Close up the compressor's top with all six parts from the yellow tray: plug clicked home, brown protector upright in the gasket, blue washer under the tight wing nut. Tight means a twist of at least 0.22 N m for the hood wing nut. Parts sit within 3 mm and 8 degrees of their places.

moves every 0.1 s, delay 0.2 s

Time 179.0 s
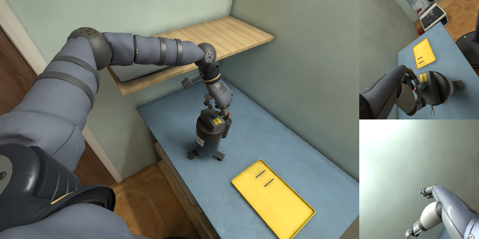C550 R620487267520506598596520479096t515488623i521606624m504606625r487607622l472604602e601509154 L531618364492597522420480556007t518469606i518437608m507456574r490460566l479461560e446547346 E531550

L499499500500463499500
L498500500500465499500e501481498
L499500500500465500500
L500499500500464500500
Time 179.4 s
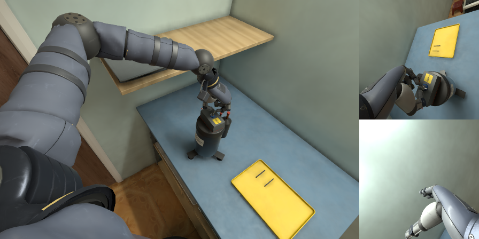C550 R620487267520506598596520479096t515488623i521606624m504606625r487607622l472604602e600509154 L530618363481597514402481496007t518469606i518437608m507456574r490460566l479461560e443537345 E531550

L500499499500461500500
L500500499500457500500
L500500500500453500500
L500500500500449500500e526496500
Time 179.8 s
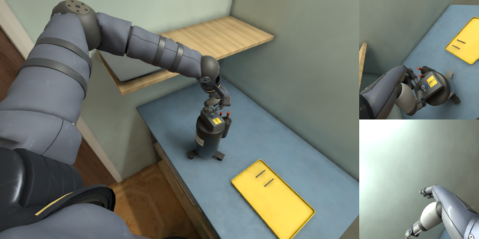C549 R620487267520506598596520479096t515488623i521606624m504606625r487607622l472604602e600509154 L530618363476597501421481442007t518469606i518437608m507456574r490460566l479461560e447534345 E531550

L500500500500446500500
L500501499500445500500
L500504499500450501500e531504498
L499510499499468501500
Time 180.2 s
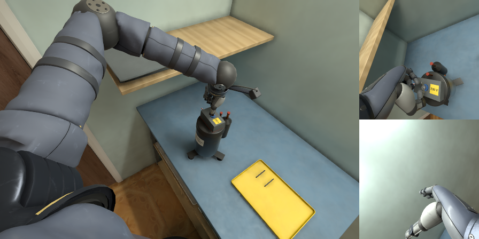C549 R620487267520506598596520479096t515488623i521606624m504606625r487607622l472604602e600509154 L530618362484597484485481403007t518469606i518437608m507456574r490460566l479461560e459534345 E531550

L499515499499490501500
L499511500500520500500
L500504500500544500500e479497502
L500500500500553500500e472496502
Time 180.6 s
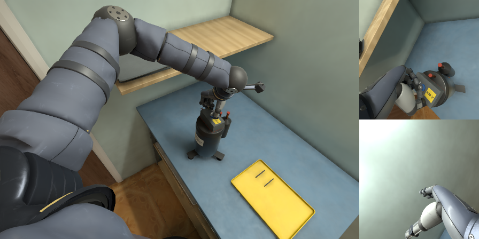C550 R620487267520506598596521479096t515488623i521606624m504606625r487607622l472604602e600509154 L530623362486597481500481402007t518469606i518437608m507456574r490460566l479461560e462537345 E531550

L500500500500555500500e470498501
L500500500500553499500
L500500500499550499500t499500500i500501500e477501500
L501500500499545500500
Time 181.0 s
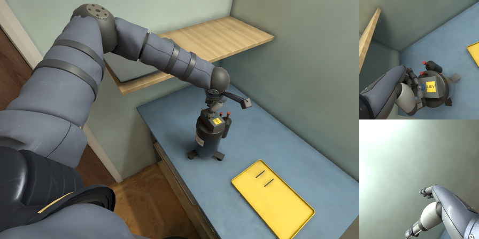C549 R620487267520506598596520479096t515488623i521606624m504606625r487607622l472604602e601509154 L530623363476597495436481425008t518469606i518436608m507456574r490460566l479461560e454535345 E531550

L501500500500540499500
L500500500500537499500
L500500500500535499500
L500500500500535500500
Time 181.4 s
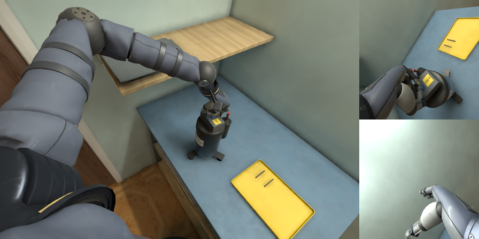C549 R620488267520506598596520479096t515488623i521606624m504606625r487607622l472604602e601509154 L530623363479597512403480486008t518469606i518437608m507456574r490460566l479461560e445538345 E531550

L500500500500536500500i500501499
L500500500500539500500e502518501
L500500500500542500500t499499500i500502499
L501500500500546500500
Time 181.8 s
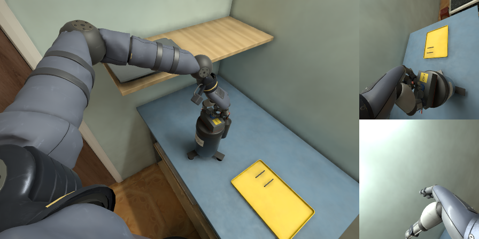C549 R620488267520506598596520479096t515488623i521606624m504606625r487607622l472604602e601509154 L531623364488597521410480539008t518469606i518437608m507456574r490460566l479461560e444545346 E531550

L501500500500549500500e522515501
L500500499500552500500
L500500499500555500500e535506500
L500501499500556501500t499500500
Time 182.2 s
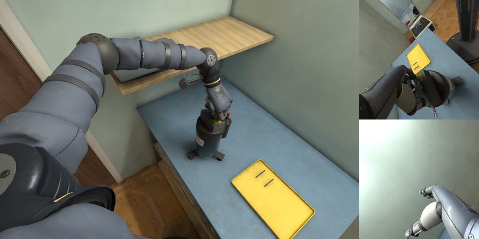C550 R620488267520506598596520479096t515488623i521606624m504606625r487607622l472604602e601509154 L532623363505597523458481589007t518469606i518437608m507456574r490460566l479461560e452552346 E531550

L500500500500552501500t499500500i500501500
L500500500500533501500
hold
hold
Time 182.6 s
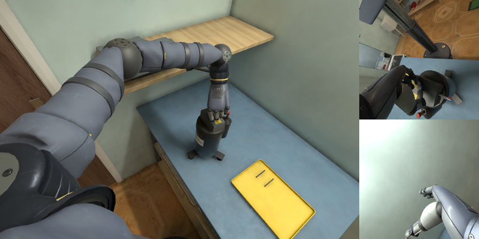C549 R620487267520506598596520479096t515488623i521606624m504606625r487607622l472604602e600509154 L532623363519597514525482595007t517469607i518438608m507456574r490460566l479461560e465553345 E531550

L500500500501500500500
hold
Li500499500
L501500500500496500500e501496501
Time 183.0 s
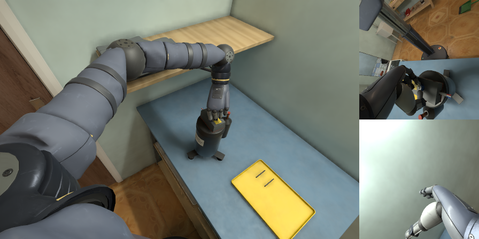C550 R620487267520506598596520479096t515488623i521606624m504606625r487607622l472604602e601509154 L532623363519597514526481595007t517469607i518438608m507456574r490460566l479461560e466553345 E531550

L500497500500477500500e488494503
L500493501500456500500
L499490501500446500500
L499490501500445500500t501500500e465487502
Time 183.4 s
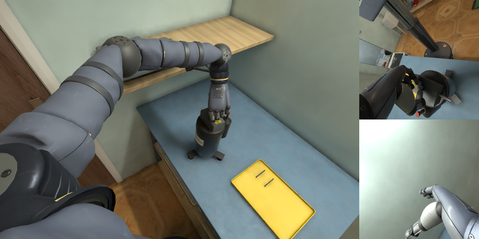C550 R620487267520506598596521479096t515488623i521606624m504606625r487607622l472604602e600509154 L532621363513597520493481598007t517469606i518437608m507456574r490460566l479461560e459551346 E531550

L499492501500446500500e470483500
L500494501500449500500e473482498
L500497500500453499500e480483498
L500499500500457499500
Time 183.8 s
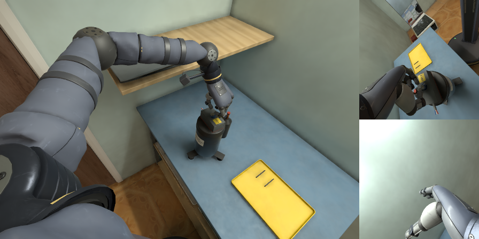C550 R620487267520506598596520479096t515488623i521606624m504606625r487607622l472604602e601509154 L531619364496597523431480569007t517469606i518437608m507456574r490460566l479461560e449547346 E531550

L499500500500461499500
L499499500500463500500
L499499500500464500500e506479498
L500500500500465500500
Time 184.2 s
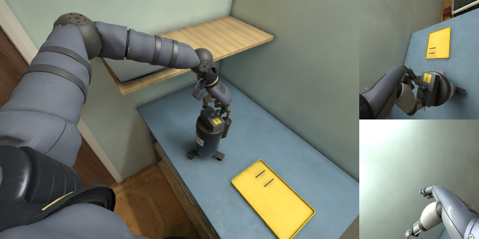C550 R620487267520506598596520479096t515488623i521606624m504606625r487607622l472604602e600509154 L530618364483597517403481515007t518469606i518437608m507456574r490460566l479461560e443540345 E531550

L500500499500465500500e506492499
L500500500500462500500
L500500500500457500500
L499500500500453500500
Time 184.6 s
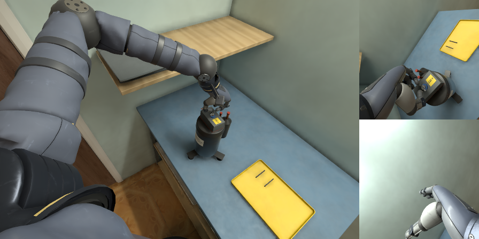C549 R620487267520506598596521479096t515488623i521606624m504606625r487607622l472604602e600509154 L530618363477597506409481464007t518469606i518437608m507456574r490460566l479461560e445533345 E531550

L499500499500449500500
L500500499500446500500
L500501499500445501500e532502499
L500504499500449501500
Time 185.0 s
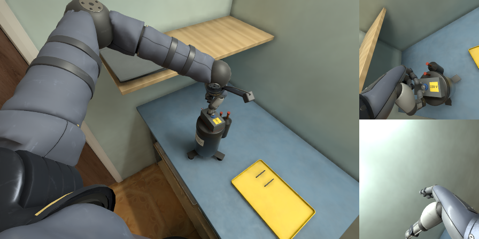C550 R620487267520506598596520479096t515488623i521606624m504606625r487607622l472604602e600509154 L530618362479597489456481412007t518469606i518437608m507456574r490460566l479461560e453533345 E531550

L500510499500468501500
L499515499500491501500
L499511501500520500500e493501501
L500505501499543500500e478497502
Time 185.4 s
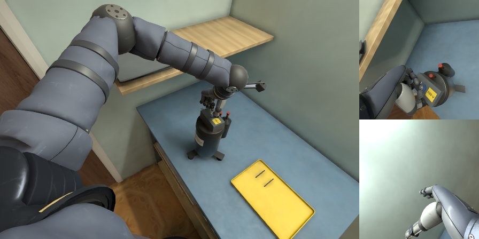C549 R620488267520506598596521479096t515488623i521606624m504606625r487607622l472604602e600509154 L530622362488597480512481402007t518469606i518437608m507456574r490460566l479461560e464537345 E531550

L499500500500553500500e471497502
L499500499500555500500
L500500500500554500500i500501500e473498500
L501500500499550499500
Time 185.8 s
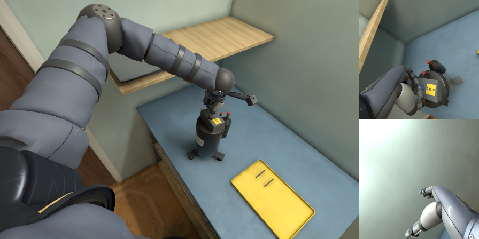C550 R620487267520506598596520479096t515488623i521606624m504606625r487607622l472604602e601509154 L530623362478597490453481414007t518469606i518436608m507456574r490460566l479461560e457536345 E531550

L501499500499545499500t499501500
L500500500500540499500
L500500500500536499500i500502499
L500499500500535499500e492507500
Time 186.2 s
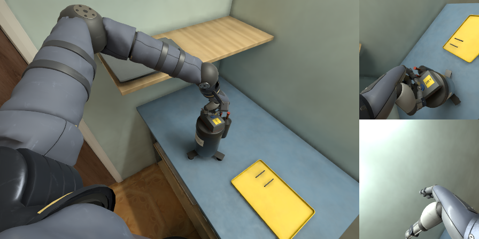C550 R620488267520506598596520479096t515488623i521606624m504606625r487607622l472604602e600509154 L530623363477597507408480466008t518469607i518436608m507456574r490460566l479461560e448536345 E531550

L500500500500535500500t499500500
L500500500500536500500
L500500500500538500500
L500500500500541500500
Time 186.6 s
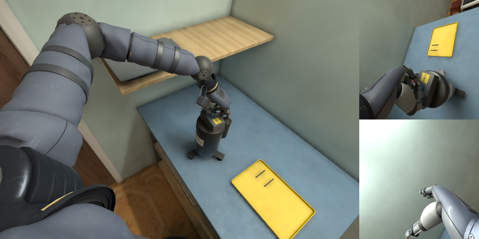C549 R620487267520506598596520479096t515488623i521606624m504606625r487607622l472604602e600509154 L530623363485597518405480524008t518470607i518437608m507456574r490460566l479461560e444542346 E531550

L500500500500546500500i500502499e513517501
L500500500500546500500
L501499500500529500500t498499500
L500499500500511500500
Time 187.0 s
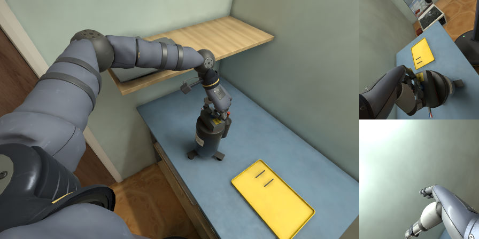C550 R620487267520506598596520479096t515488623i521606624m504606625r487607622l472604602e600509154 L531623363497597524433481572008t518469607i518436608m507456574r490460566l479461560e447549346 E531550

Li500502499
L500500500500500500500t498499499
hold
L500500500500502500500t499496499i501505499
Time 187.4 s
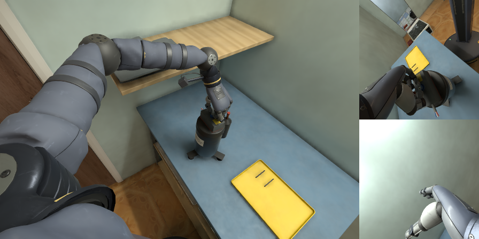C549 R620487267520506598596520479096t515488623i521606624m504606625r487607622l472604602e601509154 L531623363502597523446481582007t517469607i518437608m507456574r490460566l479461560e450551346 E531550

L500500500500512500500t500493497i501507497m500500499r500500499l500500499
L501500500500522500500t501486493i502513493m500500497r500500497l500500497e515500500
L500500500500527500500t502481489i504517489l501500497
L500499500501528500500t501484492i503515491m500500497r500500497
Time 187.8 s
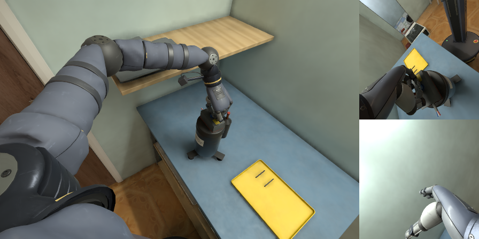C549 R620487267520506598596520479096t515488623i521606624m504606625r487607622l472604602e601509154 L531623363505597523457481588005t518467606i518439607m507457573r490460566l479461559e452552346 E531550

L501499500500529500500t500487493m500500497r500500497l501499497
L500499499500529501500t500488494i503514492m500500497
L499499499500528501500t499491495i500513492m500500497r500500497e520499498
L499499499500526500500t499493496i499511493m500500497r500500497l500500498
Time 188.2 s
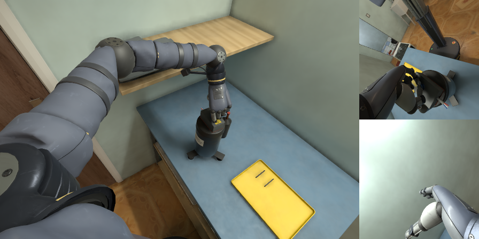C550 R620487267520506598596520479096t515488623i521606624m504606625r487607622l472604602e600509154 L532623363515597518502481598000t520463605i521439608m507456569r490460561l479460555e461553345 E531550

L499499499500516500500t499495497i499509494m500500497l500500498
L500499499500506500500t499497498i502507496m500500497r500499497l500500498
Lt498498499i501506496l500499498
L500499500i501506497m500499498
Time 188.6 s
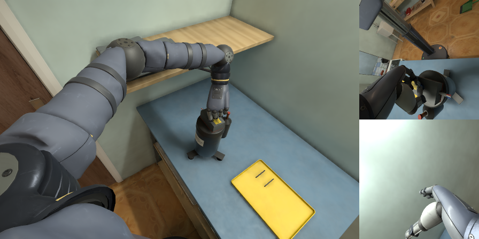C550 R620487267520506598596520479096t515488623i521606624m504606625r487607622l472604602e600509154 L532623363519597514526481595001t520464605i518440608m507456565r490460558l479460553e466553345 E531550

Li501505498r499499499
L500499500501496500500l500499500
L500496500501477500500t498500500i501503498m500500502r500500501l500500501
L500493501500456500500t498503501i500500499m500501507r500501503l501501505e473493504
L500490501500446500500t498505501i499497500r500501508l500502504e466488503
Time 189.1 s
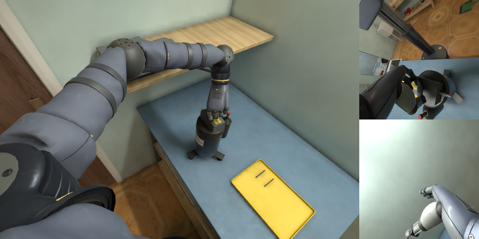C549 R620487267520506598596520479096t515488623i521606624m504606625r487607622l472604602e600509154 L532623363518597516520480596001t520464605i518440608m507455563r490458557l478459551e462553345 E531550

L500489501500444500500m499500506l500502507e466487502
L499492500499446500500m499500506e469488500
L499494501500449499500i500499500m500501504r500500502e472484498
L500497501500453499500m500500502r500500502e481482498
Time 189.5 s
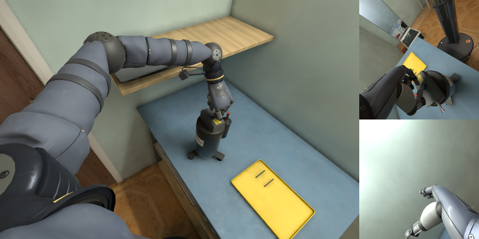C550 R620487267520506598596520479096t515488623i521606624m504606625r487607622l472604602e601509154 L532619363500597524445480581006t518468606i518438608m506456571r490460564l478461557e449547346 E531550

L500499500500457499500m500500501
L500499500500461499500
L499500499500463500500e501480498
L499500500500465500500
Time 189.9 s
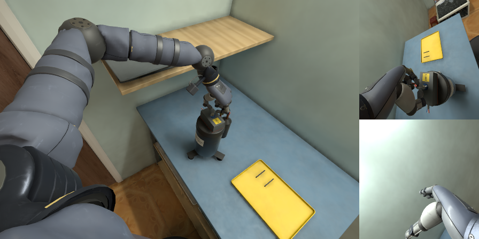C550 R620487267520506598596520479096t515488623i521606624m504606625r487607622l472604602e600509154 L531618364486597519406481528007t518469606i518437608m506457574r490460566l478461560e443540345 E531550

L500500500500466500500
L499500499500465500500e507496500
L499500500500462500500
L499500500500458500500
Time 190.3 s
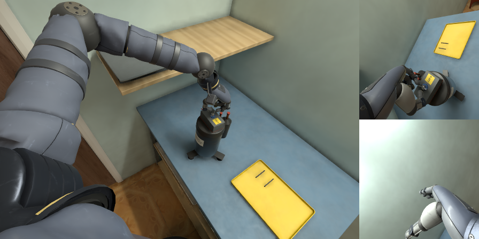C549 R620488267520506598596520479096t515488623i521606624m504606625r487607622l472604602e601509154 L530618363479597511403481483007t518469607i518437608m506457574r490460566l478461560e445534345 E531550

L500499500500453500500
L500500499500448500500e526497500
L500500499500445500500
L500501499500445500500e533500498
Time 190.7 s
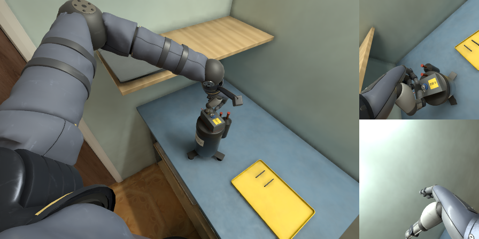C550 R620487267520506598596520479096t515488623i521606624m504606625r487607622l472604602e601509154 L530618363477597494439481423007t518469607i518437608m506457574r490460566l478461560e453533345 E531550

L500504499500450501500
L499510499500468501500
L499515499
L499511501500512500500
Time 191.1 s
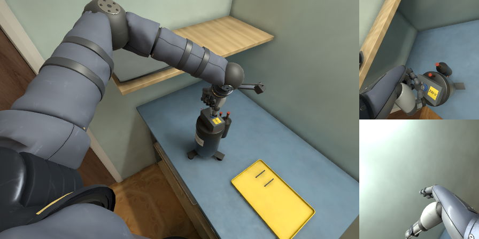C549 R620487267520506598596520479096t515488623i521606624m504606625r487607622l472604602e600509154 L530619362488597480508481402007t518469607i518437608m506457574r490460566l478461560e464535344 E531550

L500504501500530500500
L500500500500537500500e482494501
L500500500500535500500
L500500500500522500500
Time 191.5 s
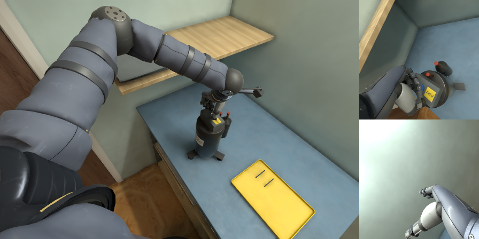C550 R620487267520506598596520479096t515488623i521606624m504606625r487607622l472604602e600509154 L530623362484597482492481402007t518469607i518437608m506457574r490460566l478461560e461536345 E531550

hold
hold
Li500502499
L500500499500502500500t498496500
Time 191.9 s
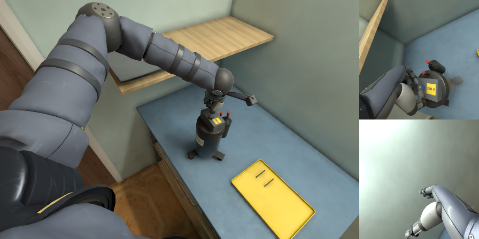C550 R620487267520506598596520479096t515488623i521606624m504606625r487607622l472604602e600509154 L530623363479597489460481410008t519469607i517436608m506457574r490460566l478461560e457535345 E531550

L500500500500512500500t499492497i501508496m500500499r500500499l501499499
L500500500500522500500t500486493i503514493m500500497r500500497l501500497
L500500500500526499500t500481489i504519489e487498500
L501500500499526499500m500500497r500500497l501500497
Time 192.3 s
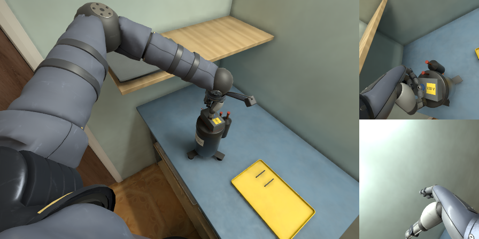C549 R620487267520506598596520479096t515488623i521606624m504606625r487607622l472604602e600509154 L530623363478597490453481414007t519468607i517436608m506457574r490460566l478461559e455535345 E531550

L501499500500526500500t499485492m500500497r500500497l501499497
L501499499500527500500m500500497
L502499499500527500500t497487493i504516491m500500497r500500497l500500498
L503500499500527499500i503515492m500500497r500500497l500500498
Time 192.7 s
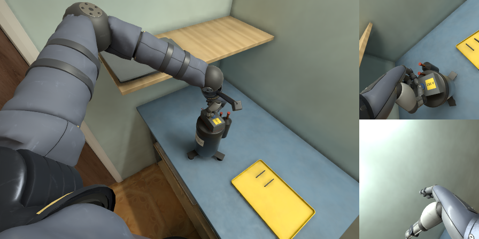C550 R620487267520506598596520479096t515488623i521606624m504606625r487607622l472604602e601509154 L530623363476597499424481437001t523463605i518438608m506457570r490460562l479461556e450535345 E531550

L503500498499527499500t495491495i503513493m500500497l500500498e495502500
L503500497499528500500t493492496i502511494m500500497r500499497l500499498
L503500497500528500500t493494497i502509495
L502500496500526500500t492496498i502507496m500499498l500499499
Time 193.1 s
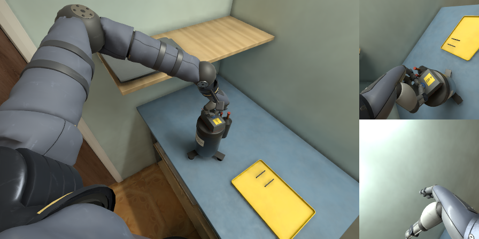C550 R620487267520506598596520479096t515488623i521606624m504606625r487607622l472604602e601509154 L530623364478597509405481476000t526462605i518439609m506457566r490460559l479460553e446536345 E531550

L501501496499517500500t491498499i501506497r500499499l500499499
L501501496t491499499i501505497m500498499
Lt491500500i501504497m500499501r499499500l500500501
Lt491501500i501504497m500500503r500500502l500501502
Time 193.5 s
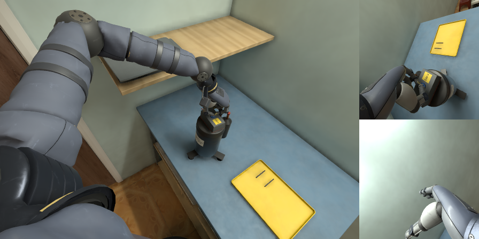C550 R620487267520506598596520479096t515488623i521606624m504606625r487607622l472604602e601509154 L530623364482597515402481503000t527463605i518439609m506456564r490459557l478459551e444539345 E531550

L500501496499504500500i501503498m500501504r500500503l501501503
L500501496499511501500m500501504r500501504l501501503
L501501496499518501500t490501501m500501504r500501504l501501503
L501501495499522501500m500500504l500501503e501511501
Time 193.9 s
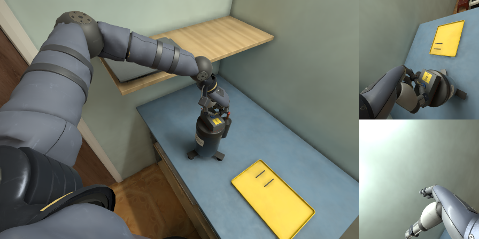C550 R620487267520506598596520479096t515488623i521606624m504606625r487607622l472604602e600509154 L530623364483597516402482506001t528463605i518438610m506456567r490459559l479460554e444540345 E531550

L500502495499522501500r500500502e503509501
L500502495499515500500m500500502r500500502l500500502
Lm500500502
Lt489503501i501503497
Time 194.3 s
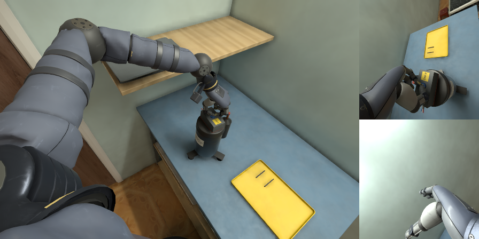C550 R620488267520506598596520479096t515488623i521606624m504606625r487607622l472604602e601509154 L531623364487597520407481531000t528462605i517438610m506456571r490459563l479461557e444543345 E531550

Lr500500501
L499502495499500501500t492503502l500500501
L499502495499487501500t492508504i500498499m500500501e502487499
L499502495499474501500t488517505i499489500m500500502r500500501
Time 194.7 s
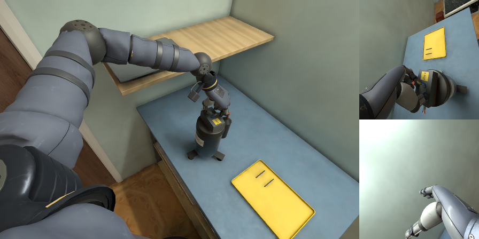C550 R620488267520506598596520479096t515488623i521606624m504606625r487607622l472604602e601509154 L531623365488597520407482532000t529462605i517438610m506457572r490459564l479461558e444543345 E531550

L499501496499469501500t489521504i498483500r500500501l500500501
L499500497499470501500t494522503i498482500r500500501e502491499
L499497501500475500500t494514500e498501500
L499494501500483500500t497505500i499497500
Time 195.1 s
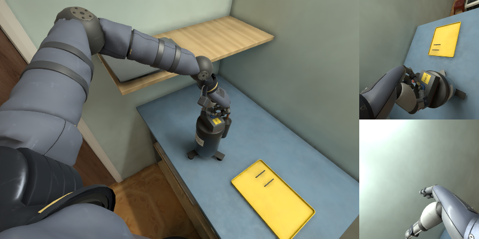C549 R620487267520506598596520479096t515488623i521606624m504606625r487607622l472604602e600509154 L530623364480597513402481495023t518479609i516425610m506457574r490459565l478461559e446536345 E531550

L499488501500490500500
L500480500500495500500
L497477497501499500500t500499500
L491482493501503498500
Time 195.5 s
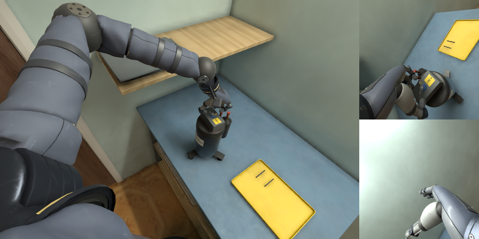C550 R620487267520506598596520479096t515488623i521606624m504606625r487607622l472604602e600509154 L530619363478597508406481473034t515487609i515419610m506457574r490459566l478461559e445534344 E531550

L482489489502507495500
L470488483503510493500
L460485478504512491500e441503483
L455483474505514489500e432506474
